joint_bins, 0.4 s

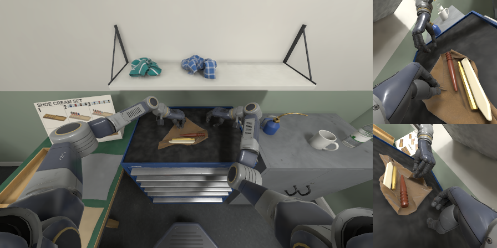R joints 1 47 21 59 40 -87 -72, 640 -150 1019, 18 29 -94, 50 80 34, 30, tips 15 24 124, 21 69 125, 4 69 125, -13 70 121, -28 72 109. L joints 22 77 -92 51 121 -50 -62, 625 34 1003, 6 -14 -99, -28 95 -15, 0, tips 14 -39 126, 19 -53 126, 4 -48 126, -12 -47 122, -28 -49 110. Torso joints 687. Base. Head 0 46. Camera 116 -1 1549, 70 0 -72, 0 -100 0

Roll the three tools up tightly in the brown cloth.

128 128 128 127 128 129 127 81 128 128 128 128 128 128 128 128 128 128 128 128 128 128 128 153 109 155 118 144 127 77 0 128 128 128 128 128 128 128 128 128 128 128 128 128 128 128 129 128 128 128 128 128
